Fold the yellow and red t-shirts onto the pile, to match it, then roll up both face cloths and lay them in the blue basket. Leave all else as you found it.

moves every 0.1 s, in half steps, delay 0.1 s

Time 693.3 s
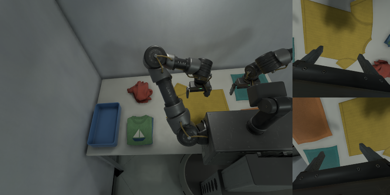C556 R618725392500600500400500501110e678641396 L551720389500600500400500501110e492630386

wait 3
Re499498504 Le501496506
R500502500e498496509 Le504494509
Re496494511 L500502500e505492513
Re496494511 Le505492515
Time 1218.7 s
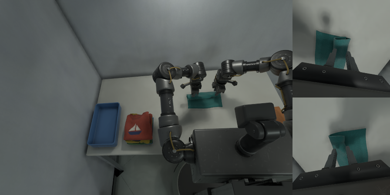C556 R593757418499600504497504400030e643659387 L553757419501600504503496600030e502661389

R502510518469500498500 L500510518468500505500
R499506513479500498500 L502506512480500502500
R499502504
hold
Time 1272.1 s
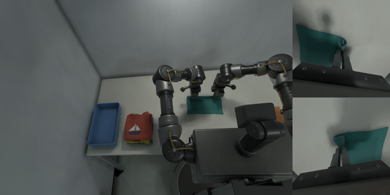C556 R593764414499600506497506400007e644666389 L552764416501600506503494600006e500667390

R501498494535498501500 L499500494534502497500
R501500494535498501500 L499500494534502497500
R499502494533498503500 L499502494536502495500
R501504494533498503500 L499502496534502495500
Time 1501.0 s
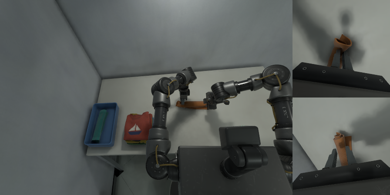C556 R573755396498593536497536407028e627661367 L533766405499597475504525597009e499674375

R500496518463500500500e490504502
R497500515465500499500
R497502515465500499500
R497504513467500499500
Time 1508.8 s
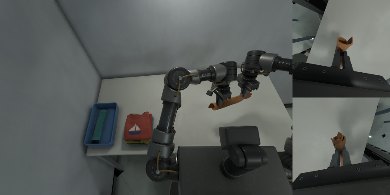C556 R616716382507598481531479407010e647629347 L579716370507598480469521593008e515640361

B500500501
B500500506
B500500515
B500500524
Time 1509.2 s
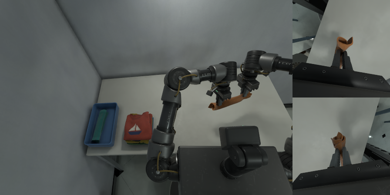C556 R616716383507598481531479407010e647629347 L578716370507598480469521593008e515640360

R496500501 B500500533
L496500501 B500500541
B500500550
R498500500 B500500555
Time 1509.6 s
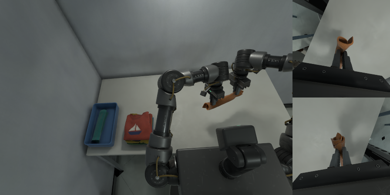C556 R605716388509598481540479410010e639629355 L569716372508598481461521590008e506640357

R498500500500498500500 B500500562
B500500568
L498498498500498500500 B500500574
B500500579
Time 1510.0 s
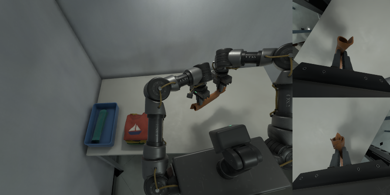C556 R586716394511598483552479417009e621629369 L552716373511598482448521583008e490640347

R498498498 B500500582
L498500498 B500500584
B500500586
B500500587
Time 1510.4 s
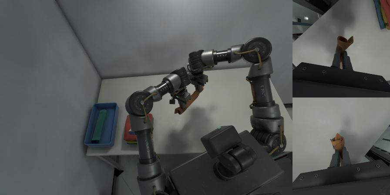C556 R550716398516598486572479434009e594629381 L523716369515598486428521567008e472640330

B500500588
B500500586
B500500584
B500500580
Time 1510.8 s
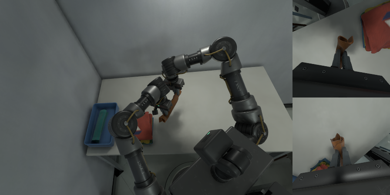C556 R516716393518598491586479454009e563629388 L497716358519598490414521547008e457640308

B500500577
B500500574
B500500568
B500500561
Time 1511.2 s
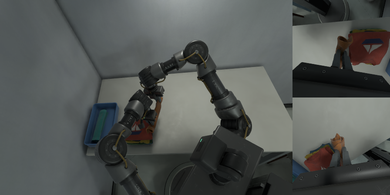C556 R488716381520598495594479474009e535629387 L477716343520598494406521526008e449640285

R502500502 L502500502 B500500553
B500500546
B500500539
B500500531
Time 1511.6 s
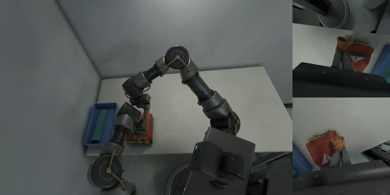C556 R470716369521598498597479489009e515629382 L465716330521598498403521511008e447640268

B500500522
R502500502 B500500513
R505500503 L503498504 B501500506
B508500501
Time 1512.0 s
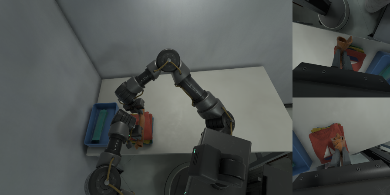C556 R462716363521598500598479496009e507629379 L460716323521598499402521504008e447640261

B520500499
B534500499
B545500499
B554500500
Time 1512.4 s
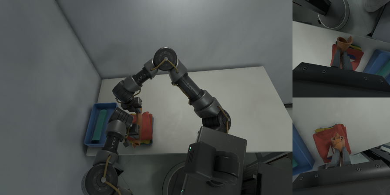C556 R457716366520598500598480496009e500629383 L455716326520598499402520504008e440640264

L496502501 B561500500
B567500500
B568500499
B566500499
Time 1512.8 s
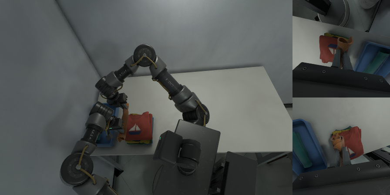C556 R434716376520598500598480496009e477629392 L432716336521598499402521504008e418640273

B564500500
B558500500
B548500500
B537500500
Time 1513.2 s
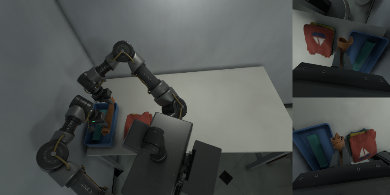C556 R409717386521598500598479496009e453629403 L407716347521598499402521504008e393640284

B525500500
B512500500
hold
hold
